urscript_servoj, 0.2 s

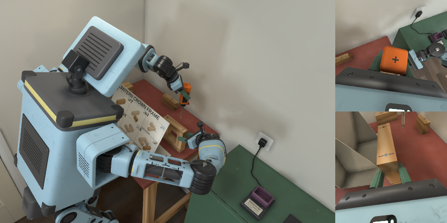R joints 102 55 -104 86 -26 53 -94, 512 -203 108, -1 87 -50, 100 1 0, 37. L joints 132 2 -98 78 -94 58 -134, 569 -137 324, 51 -38 -77, -60 -80 0, 42. Torso joints 460. Base. Camera -239 -782 1072, 55 52 -65, 73 -67 8
servoj([1.7795, 0.9684, -1.8115, 1.5063, -0.4579, 0.9327, -1.6425]) # right
rq_move(168) # right
servoj([2.3084, 0.0301, -1.7034, 1.3637, -1.6395, 1.0131, -2.3443]) # left
rq_move(158) # left
set_torso([0.460])
set_base([0.000, 0.000, 0.0000])

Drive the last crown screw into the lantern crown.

servoj([1.7748, 0.9677, -1.8109, 1.5049, -0.4548, 0.9328, -1.6453]) # right
rq_move(255) # right
servoj([2.2836, 0.1066, -1.7412, 1.3785, -1.6804, 1.0066, -2.3077]) # left
rq_move(181) # left
